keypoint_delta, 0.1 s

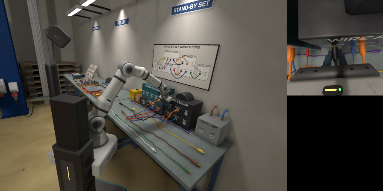R 262 465 1136, 37 88 29, 64 -2 -76, 20. Base. Camera 616, 2 31 95, 100 -7 0

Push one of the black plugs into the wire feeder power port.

R508502506516498485489499516 B500500500
